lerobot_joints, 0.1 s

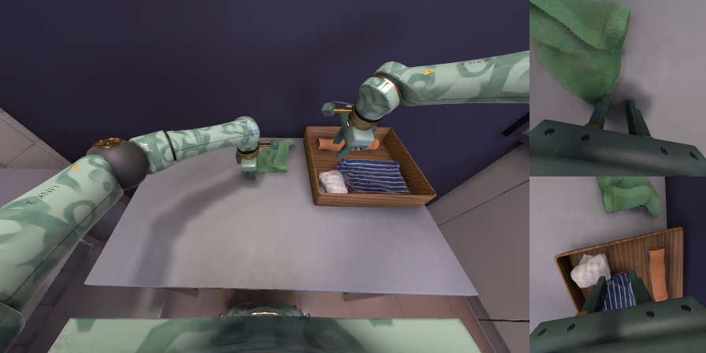R joints 122 41 -127 101 -104 66 -52, 553 -226 968, 25 5 -97, 97 0 25, 39. L joints 81 10 -93 64 98 -85 -10, 576 44 819, 11 -5 -99, -99 1 -11, 30. Torso joints 308. Base. Head 0 52. Camera 153 0 1337, 62 0 -79, 0 -100 0
{"right_j1.pos": 122.1, "right_j2.pos": 40.8, "right_j3.pos": -126.5, "right_j4.pos": 100.7, "right_j5.pos": -104.5, "right_j6.pos": 66.0, "right_j7.pos": -51.8, "right_grip.pos": 36, "left_j1.pos": 81.1, "left_j2.pos": 10.1, "left_j3.pos": -92.5, "left_j4.pos": 63.5, "left_j5.pos": 97.9, "left_j6.pos": -85.1, "left_j7.pos": -9.9, "left_grip.pos": 28, "t1.pos": 308.4, "forward.pos": 0.0, "left.pos": 0.0, "turn_left.pos": 0.0, "pan.pos": 0.0, "tilt.pos": 52.0}

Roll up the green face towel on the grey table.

{"right_j1.pos": 122.0, "right_j2.pos": 40.8, "right_j3.pos": -126.5, "right_j4.pos": 100.7, "right_j5.pos": -104.5, "right_j6.pos": 66.0, "right_j7.pos": -51.8, "right_grip.pos": 36, "left_j1.pos": 80.8, "left_j2.pos": 9.0, "left_j3.pos": -92.3, "left_j4.pos": 61.0, "left_j5.pos": 97.6, "left_j6.pos": -84.8, "left_j7.pos": -11.3, "left_grip.pos": 28, "t1.pos": 308.3, "forward.pos": 0.0, "left.pos": -0.1, "turn_left.pos": 0.0, "pan.pos": 0.1, "tilt.pos": 52.0}
